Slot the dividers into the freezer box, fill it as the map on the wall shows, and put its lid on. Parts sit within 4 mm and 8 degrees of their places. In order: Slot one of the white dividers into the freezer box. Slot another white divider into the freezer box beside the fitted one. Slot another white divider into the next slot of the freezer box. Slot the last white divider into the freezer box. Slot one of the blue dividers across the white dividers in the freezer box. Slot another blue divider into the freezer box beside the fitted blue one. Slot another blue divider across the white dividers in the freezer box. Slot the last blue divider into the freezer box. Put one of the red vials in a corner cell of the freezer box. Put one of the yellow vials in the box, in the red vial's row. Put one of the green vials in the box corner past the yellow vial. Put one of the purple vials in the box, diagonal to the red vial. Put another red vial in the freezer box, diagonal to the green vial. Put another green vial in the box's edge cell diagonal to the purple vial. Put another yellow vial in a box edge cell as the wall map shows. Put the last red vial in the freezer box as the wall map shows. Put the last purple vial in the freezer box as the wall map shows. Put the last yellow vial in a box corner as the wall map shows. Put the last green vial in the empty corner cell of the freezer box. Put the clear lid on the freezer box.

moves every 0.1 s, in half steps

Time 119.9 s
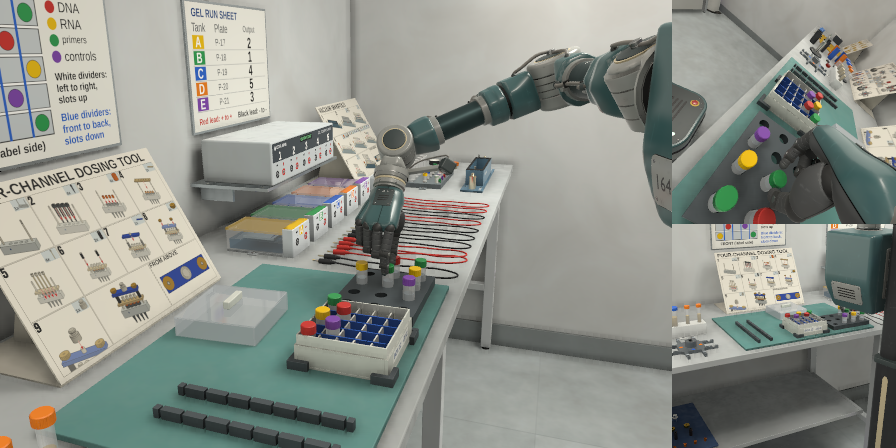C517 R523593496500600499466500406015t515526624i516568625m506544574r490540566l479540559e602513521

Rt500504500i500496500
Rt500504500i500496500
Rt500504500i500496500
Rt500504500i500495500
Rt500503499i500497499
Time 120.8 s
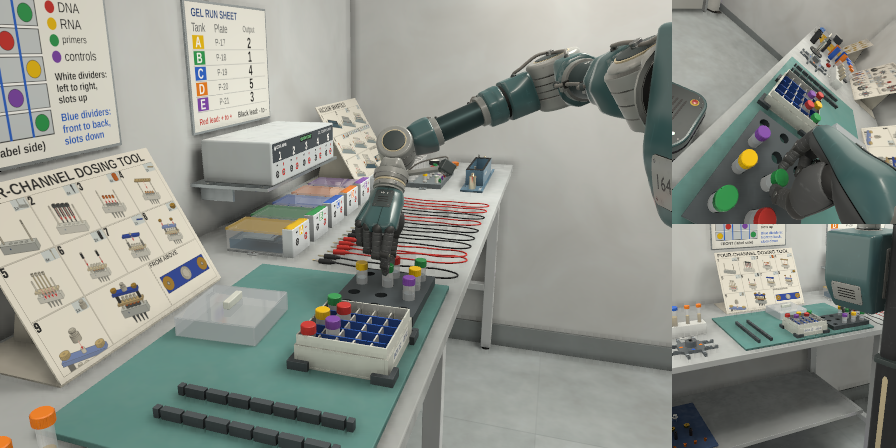C517 R522593496500600500466500406007t515531624i516563625m506544572r490540564l479540557e602513521

R502458497m500500497r500500497l501501498
R500428493m500500497l501501498
R497406483t501511497m500500497r500500497l501501498
R488412456m500500497l500500498
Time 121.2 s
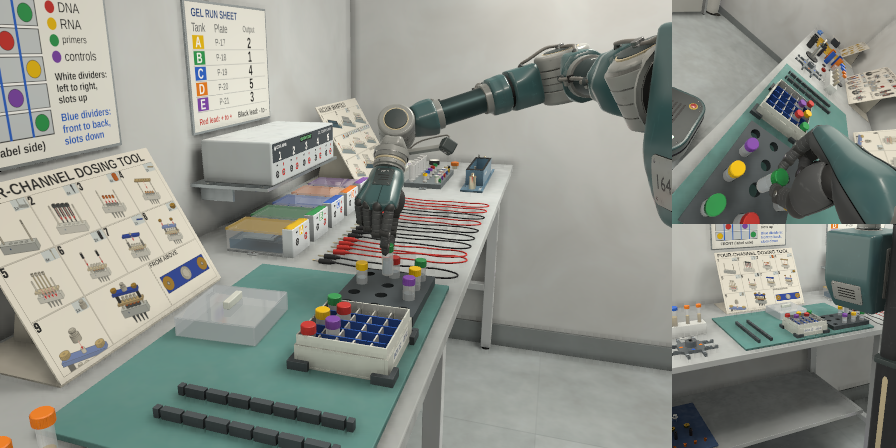C517 R522581494500600500466500406007t515531624i516563625m506544568r490540560l479541554e605511521

R475444419499500502500m500500497r500501497l500500498
R466476391
R463492381497500500500m500500497l500501498
R462496380
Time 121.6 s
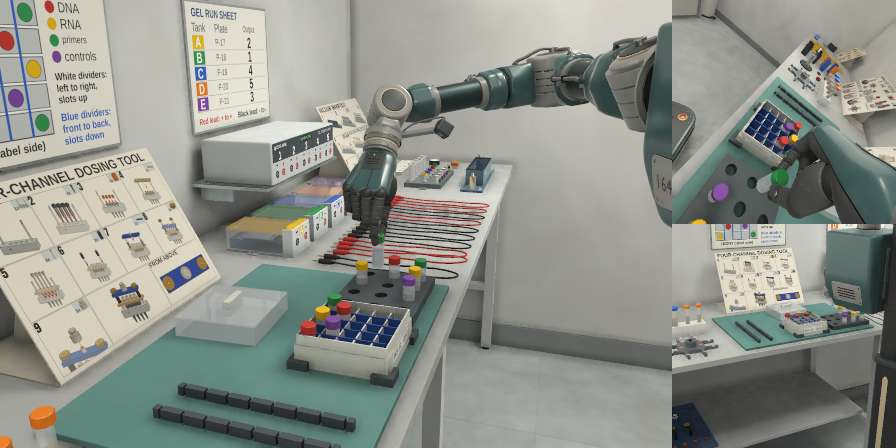C517 R516573475500600499466499406007t515531624i516563625m506544565r490541558l479541552e599514521

R463500378498500503500m500501498r499501499e432522495
R463498378e425518490
R464498380e419518485
R466504384497500500500i501488497r500501499
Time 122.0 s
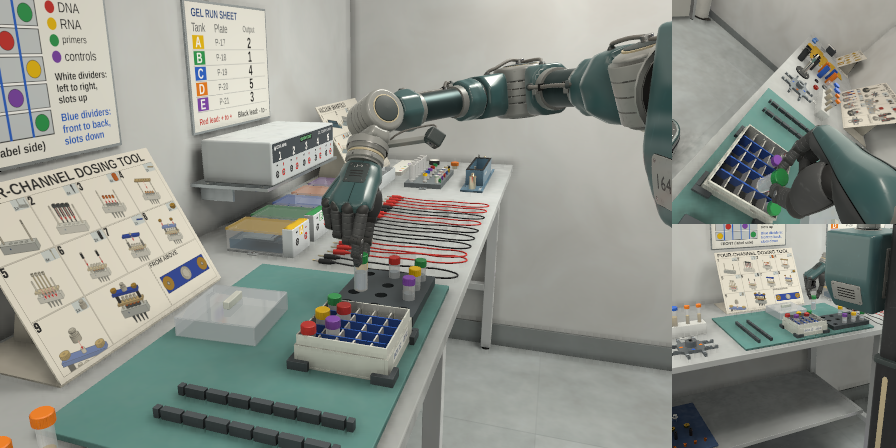C517 R508573451498600499466498406008t515531624i516563625m506545563r490542557l478542551e582518518

R466512391
R473520411498500503500
R483530438
R495526466
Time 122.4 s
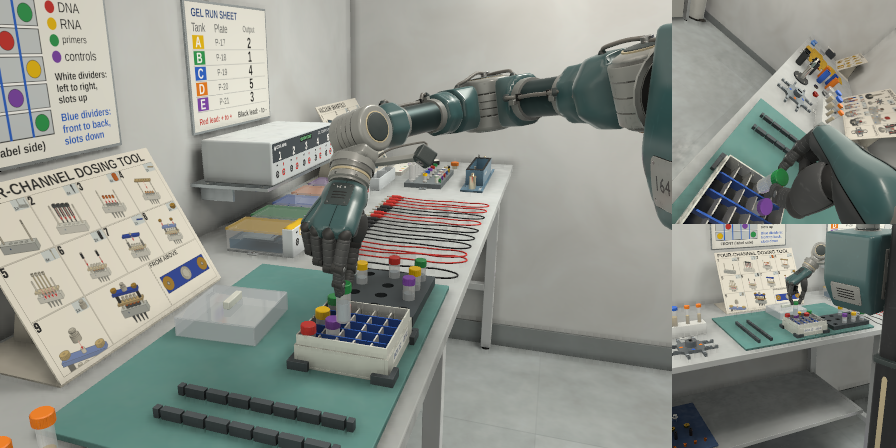C517 R502577432498600497466497406008t515531624i515563626m506545563r490542556l478542551e568523513

R499514487
hold
hold
hold
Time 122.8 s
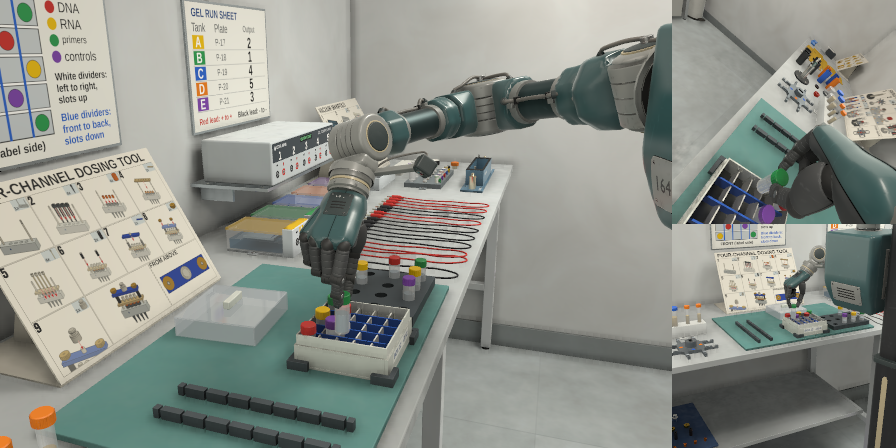C517 R502579431497600497466496406008t515531624i515563626m506545563r490542556l478542551e567524512

R501508498498500499500
R502516501497500498500
R503520500
R503520500
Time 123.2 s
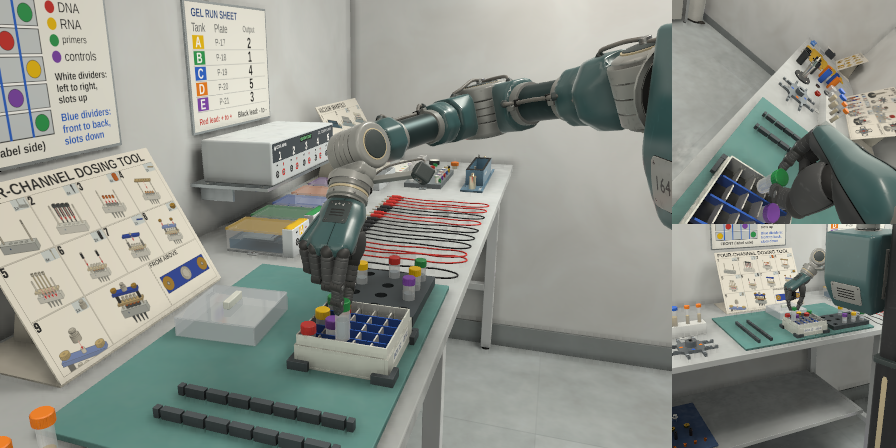C517 R502582431498600495466495406008t515531624i515563626m506545563r490542556l478542551e567525512

R502522497
R502524497
R501528498
R501530498
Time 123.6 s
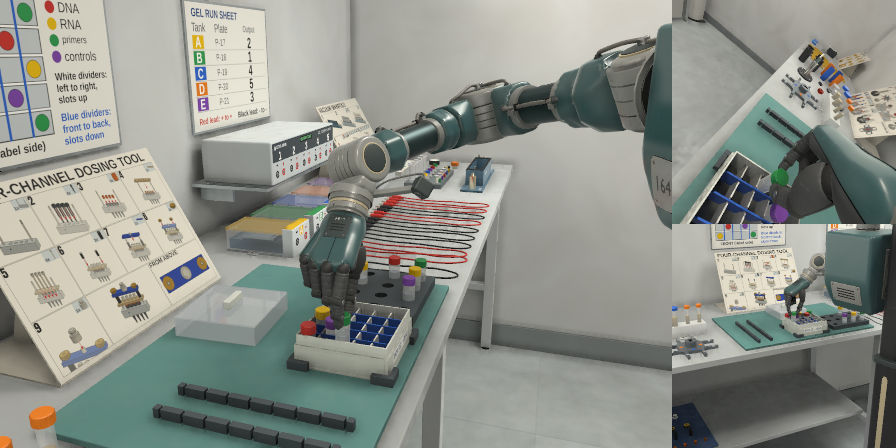C517 R502588431498600495466495406008t515531624i515563626m506545563r490542556l478542551e567527512

R501530498
R502524497
R502512497
hold
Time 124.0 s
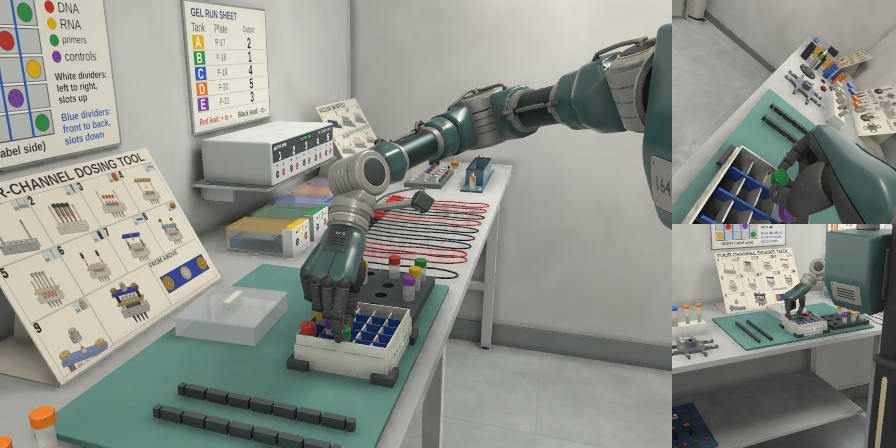C517 R502592431498600495466495406008t515531624i515563626m506545563r490542556l478542551e567529511

R501498498
hold
Rt500508498i502491497
R501500498t500503499i501497499
R501502498t500499500i500501500
Rt500499500i499501500
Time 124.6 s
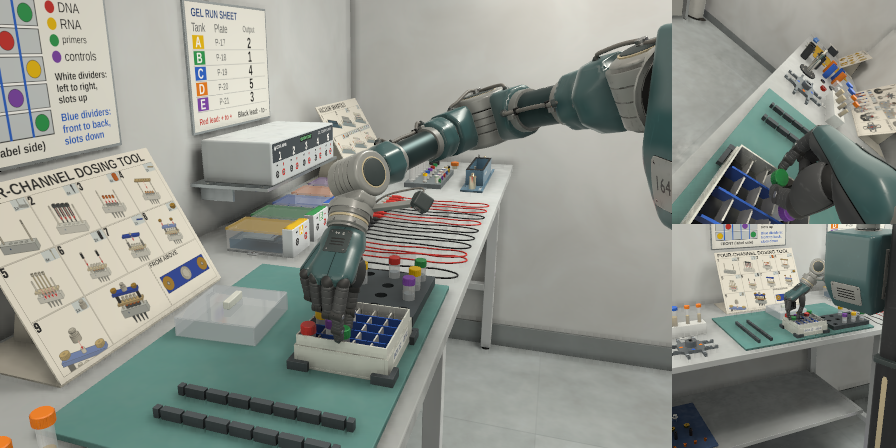C517 R502592431498600495466495406009t515531624i516564626m506545563r490542556l478542551e567529511

R502500497t500498500i499502500
Rt500498500i499502500
Rt500495500i500505500m500500502r500499501l500499501
Rt500495500i500505500m500501504r500497503l500499504
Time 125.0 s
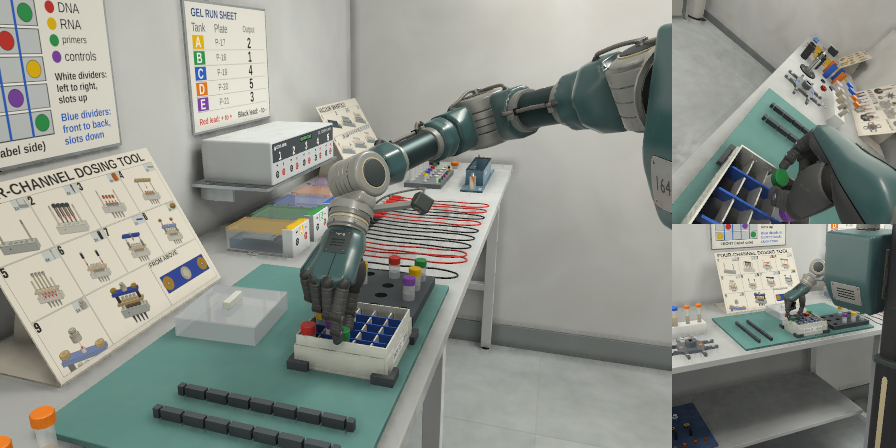C517 R502592431498600495466495406012t515528624i515566626m506545563r490542556l478542551e567529511

Rm500498507r500498506l500499503
Rt500498500m500500506l501499506
R501494498t500498500r500500503
R502472501t500494500i500504500m500499504r500500502
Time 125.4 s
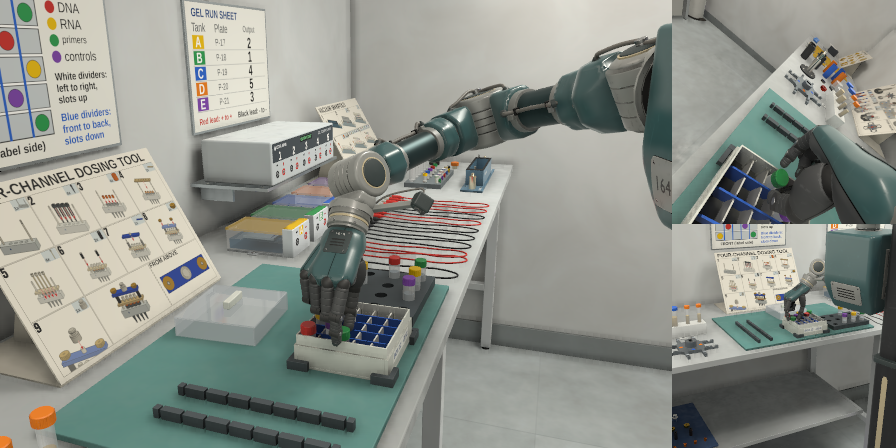C517 R502592431498600495466495406019t515524624i515571626m506545570r490540562l479540557e567529511

R505448511m500499504r500500502l500500502e510472510
R510446547503500500500r500500502
R517460589r500500502
R518478617r500500502l500499501
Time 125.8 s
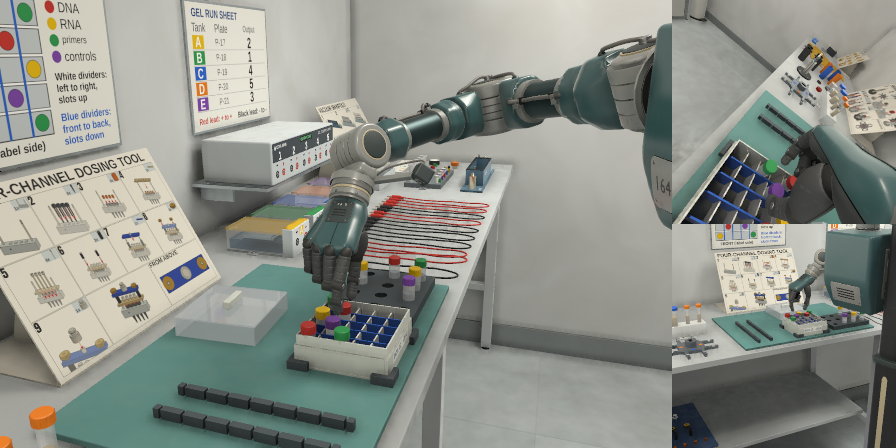C517 R503584438498600497466496406026t515518624i515575626m506543574r490540564l478540559e573524515

R519492626501500498500
R518500627504500498500
R519500626
R519500626
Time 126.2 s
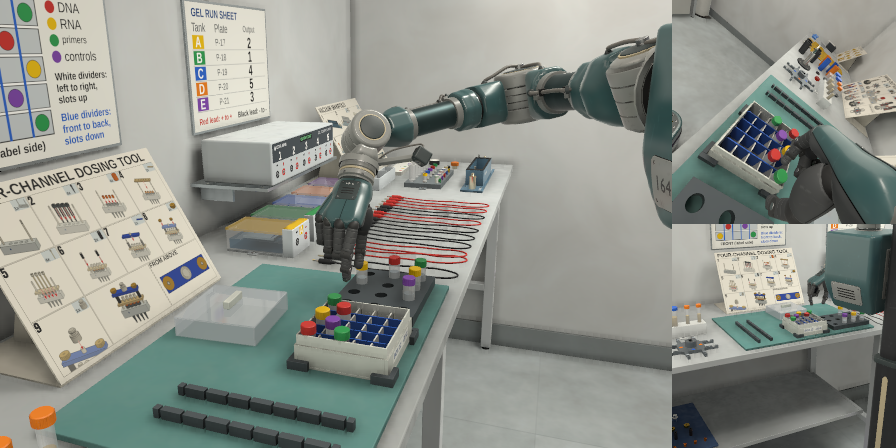C517 R506582467499600498466498406026t515518624i515575626m506543574r490540566l478539560e587519519

R519500626503500500500
R519504623504500498500
R517508612
R513520584
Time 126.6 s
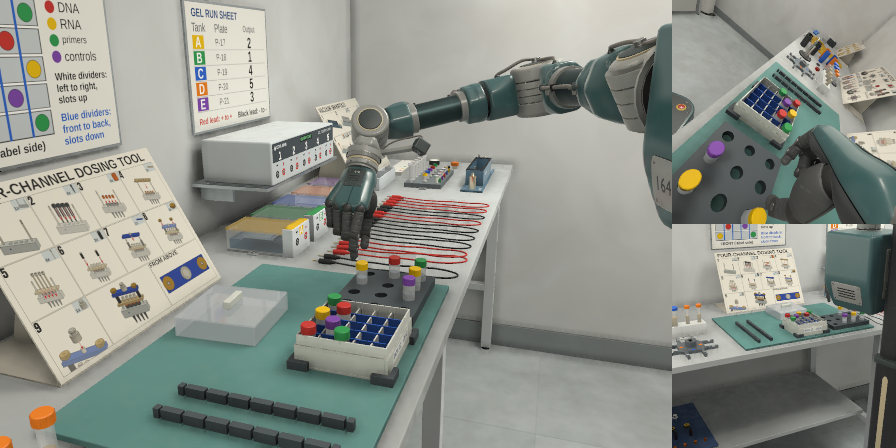C517 R509583490500600499466499406026t515518624i515575626m506543574r490540566l478539560e594517520

R509528552503500500500
R506520522
R502506504
hold
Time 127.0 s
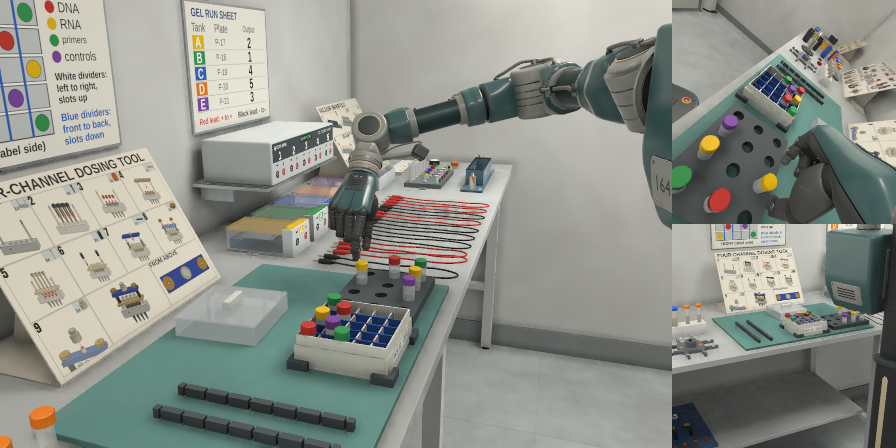C517 R511587500500600499466499406026t515518624i515575626m506543574r490540566l478539560e594517520

hold
hold
R501508498t500503500i500496500
R501516498t500505500i500493500
